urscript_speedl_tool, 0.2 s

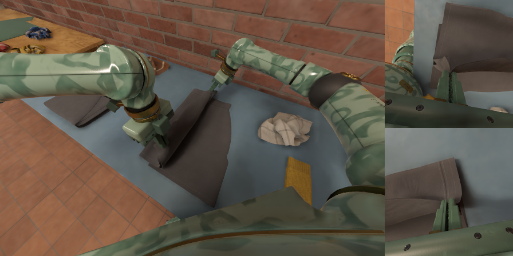R 99 409 527, -37 91 20, 50 1 87, 3. L -86 331 180, 12 99 -8, 51 1 86, 4. Base. Head -15 55. Camera 499, 0 82 57, 100 0 0

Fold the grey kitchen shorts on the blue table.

speedl(in_tool([0.000, 0.000, 0.000, 0.00, 0.00, 0.00]), a=5) # right
rq_move(253) # right
speedl(in_tool([0.000, 0.000, 0.000, 0.00, 0.00, 0.00]), a=5) # left
rq_move(253) # left
set_base([-0.116, -0.121, 0.00])
set_head([0.00, 0.00])
